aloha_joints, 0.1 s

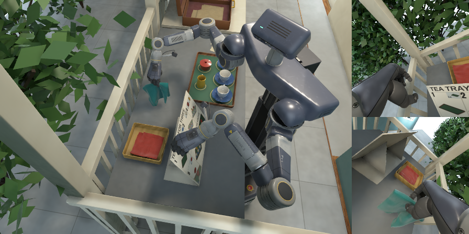R joints 88 83 -94 84 119 -71 -72, 416 -400 191, 0 1 -100, 49 87 1, 0, tips 16 39 123, 17 54 124, 7 45 63, -10 43 56, -22 42 51. L joints 48 95 -68 119 60 -87 64, 482 133 373, 20 -1 -98, -98 8 -20, 22, tips 15 -21 124, 15 -72 126, 6 -44 74, -10 -40 66, -21 -39 59. Torso joints 635. Base. Camera 662 562 1270, -20 -54 -82, -94 35 0
[0.831, 1.652, -1.188, 2.072, 1.049, -1.512, 1.121, 0.23, 0.015, -0.021, 0.124, 0.015, -0.072, 0.126, 0.006, -0.044, 0.074, -0.010, -0.040, 0.066, -0.021, -0.039, 0.059, 1.535, 1.452, -1.640, 1.468, 2.074, -1.233, -1.248, 0.00, 0.016, 0.039, 0.123, 0.017, 0.054, 0.124, 0.007, 0.045, 0.063, -0.010, 0.043, 0.056, -0.022, 0.042, 0.051, 0.635, 0.000, 0.000, 0.000]

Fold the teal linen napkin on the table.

[0.831, 1.652, -1.189, 2.072, 1.049, -1.512, 1.121, 0.23, 0.016, -0.021, 0.124, 0.015, -0.072, 0.126, 0.006, -0.043, 0.074, -0.010, -0.040, 0.066, -0.021, -0.039, 0.060, 1.534, 1.452, -1.639, 1.468, 2.075, -1.233, -1.247, 0.00, 0.016, 0.045, 0.121, 0.017, 0.050, 0.122, 0.007, 0.045, 0.063, -0.010, 0.043, 0.056, -0.022, 0.042, 0.051, 0.635, 0.000, 0.000, 0.000]
